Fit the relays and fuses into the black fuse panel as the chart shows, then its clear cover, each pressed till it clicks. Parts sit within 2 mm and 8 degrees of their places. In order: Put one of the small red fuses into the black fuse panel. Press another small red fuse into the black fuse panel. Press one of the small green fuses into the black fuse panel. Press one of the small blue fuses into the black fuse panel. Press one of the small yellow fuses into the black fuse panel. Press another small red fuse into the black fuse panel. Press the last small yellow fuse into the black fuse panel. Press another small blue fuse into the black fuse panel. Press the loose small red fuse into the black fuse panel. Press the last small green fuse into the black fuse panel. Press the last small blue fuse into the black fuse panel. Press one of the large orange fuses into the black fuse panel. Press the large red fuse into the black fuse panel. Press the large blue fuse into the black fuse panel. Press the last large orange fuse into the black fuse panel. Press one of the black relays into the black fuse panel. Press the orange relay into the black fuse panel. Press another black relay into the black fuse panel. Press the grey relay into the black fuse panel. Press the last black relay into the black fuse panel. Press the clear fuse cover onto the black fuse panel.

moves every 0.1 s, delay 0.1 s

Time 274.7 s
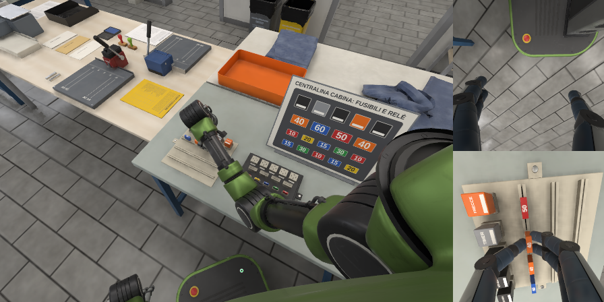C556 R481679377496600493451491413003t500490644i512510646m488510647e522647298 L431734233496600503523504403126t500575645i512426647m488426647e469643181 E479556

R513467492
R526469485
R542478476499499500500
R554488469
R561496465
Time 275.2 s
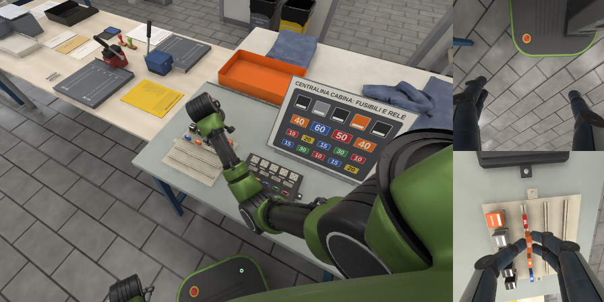C556 R488669373495600493451491413003t500490644i512510646m488510647e525648297 L431734233496600503523504403126t500575645i512426647m488426647e469643181 E479556

R563499464499500500500
R563500464498500500500
R563499464
R563500463
R563499463499500500500
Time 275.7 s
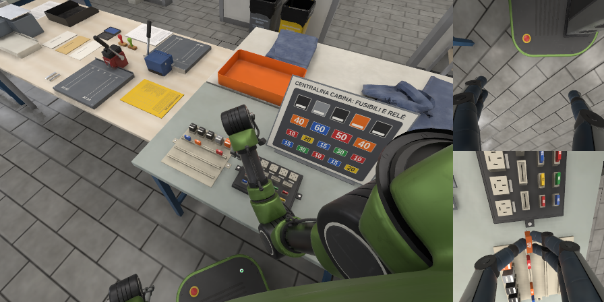C556 R515668358495599491452490413002t500490644i512510646m488510647e538655282 L431734233496600503523504403126t500575645i512426647m488426647e468643181 E479556

R563500463
R563499463499499500500
R562500464
R560500465499500500500
R555501468499500500500
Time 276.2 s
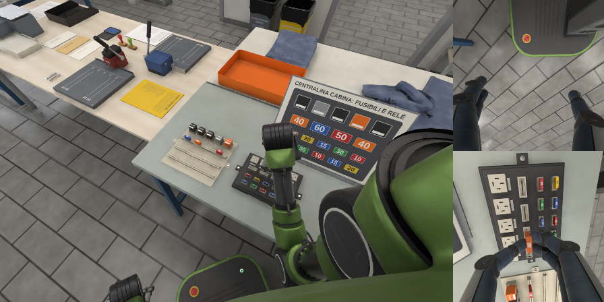C556 R541668343494599490453488413002t500490644i512510646m488510647e546657264 L431734233496600503523504403126t500575645i512426647m488426647e468643181 E479556

R547503472
R534509480
R522514487
R511514493
R504511497
